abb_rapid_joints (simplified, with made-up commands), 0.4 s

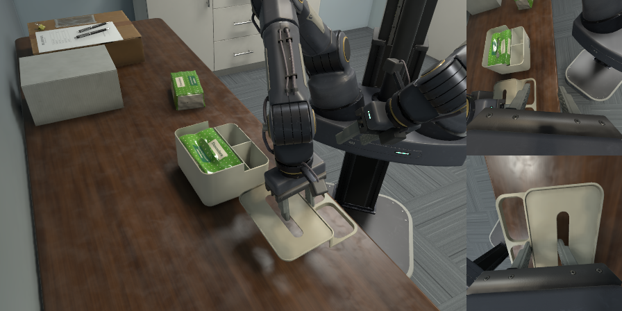R joints 5 48 15 72 -24 72 -28, 555 -167 97, -12 14 -98, 70 -69 -19, 50. L joints -26 41 1 82 20 69 54, 429 -87 208, -30 -53 -80, -60 76 -27, 55. Torso joints 428. Camera 1136 -117 685, -74 -25 -62, -32 95 1
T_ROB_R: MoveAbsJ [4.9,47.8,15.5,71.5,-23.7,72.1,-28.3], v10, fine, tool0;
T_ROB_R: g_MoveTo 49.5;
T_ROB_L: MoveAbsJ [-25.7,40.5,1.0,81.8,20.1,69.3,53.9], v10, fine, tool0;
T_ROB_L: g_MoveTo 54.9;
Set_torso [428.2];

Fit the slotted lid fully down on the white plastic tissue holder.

T_ROB_R: MoveAbsJ [6.5,34.1,15.0,79.8,-25.3,73.9,-30.9], v300, fine, tool0;
T_ROB_R: g_MoveTo 42.7;
T_ROB_L: MoveAbsJ [-18.3,43.1,5.1,89.2,35.0,59.6,52.7], v100, fine, tool0;
